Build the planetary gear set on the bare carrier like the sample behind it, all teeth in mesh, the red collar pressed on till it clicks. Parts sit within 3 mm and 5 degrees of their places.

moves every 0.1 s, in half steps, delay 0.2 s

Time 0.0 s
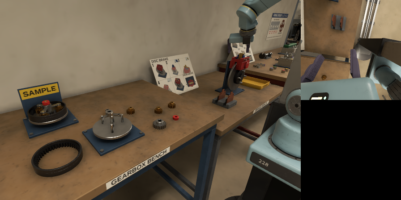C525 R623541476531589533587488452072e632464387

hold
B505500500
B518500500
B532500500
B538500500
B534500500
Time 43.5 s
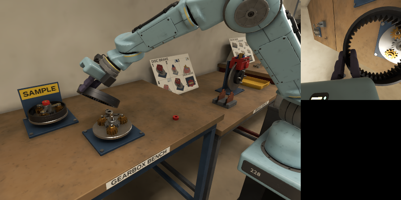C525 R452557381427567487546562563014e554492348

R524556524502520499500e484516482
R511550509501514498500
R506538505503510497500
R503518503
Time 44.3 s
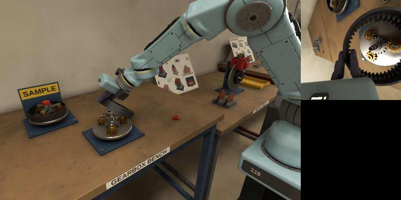C525 R459572390426567503558562553014e551495344

hold
R497514497509500489500
R492534494516502478500
R486546488522502475500
R485550486523500474500
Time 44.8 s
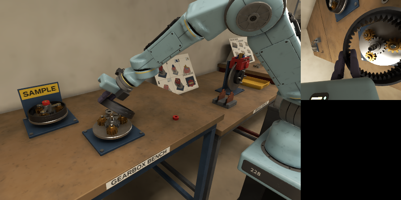C525 R459575389430571506562556555014e549498342

R485548484525500472500
R485540486523500472500
R493520492516500485500
hold
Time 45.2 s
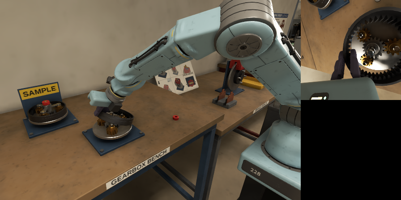C525 R455586386446582519571533562014e542512332

hold
hold
R502498499501500498500
hold
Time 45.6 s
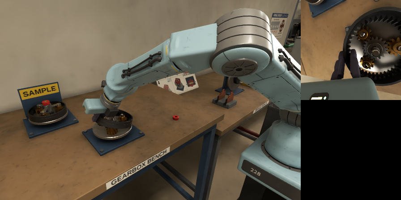C525 R454587386449583523572527563014e541513330

R499502498503500495500
R494510495509500489500
R494516494512498486500
R496516493513498488500
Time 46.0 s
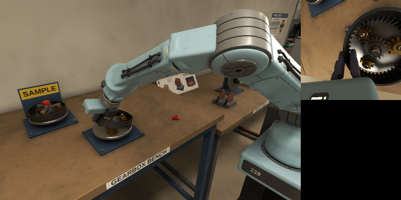C525 R454588386451584524573524564014e540517329

R496514495511500488500
R497514497511500488500
R497514497511500488500
R499514498511500488500
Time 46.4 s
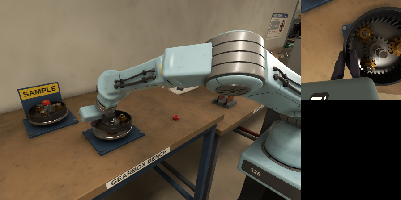C525 R453593385459586531575511566014e538524325

R499514498510500491500
R500512500510500491500
R502508499508500491500
hold
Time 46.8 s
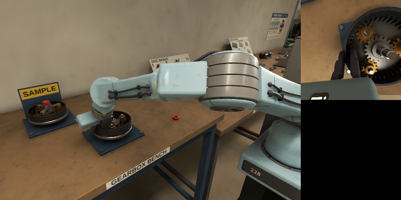C525 R453596384466586538575500566014e536531322

hold
hold
R501502502500500500510
R501502502500500500505
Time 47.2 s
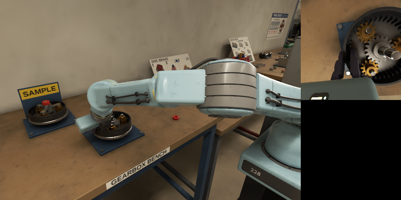C525 R453597384468586540575497566014e536532322

hold
hold
hold
hold
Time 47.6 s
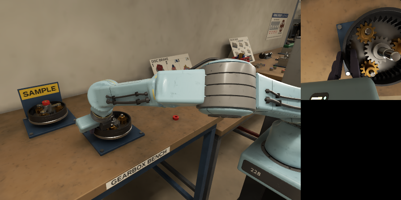C525 R453598384468586540575497566019e535532322

R502494499
R502486501
R502464506500498500500
R500446515500494500500
R501446546501486502500
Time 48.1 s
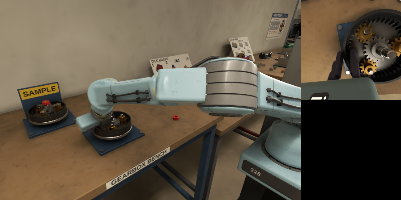C525 R453594385468586540575497566019e536530323

R501458579501478504535
R502478597502474506500
R501490598502470506500
R501498600502468506500
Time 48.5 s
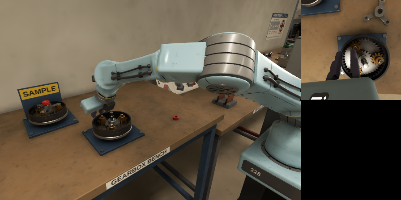C525 R453585400460585535564498577032e536520334

R501504600500466508500
R503510599500466508500
R503518599502466506500
R501530594502468506500
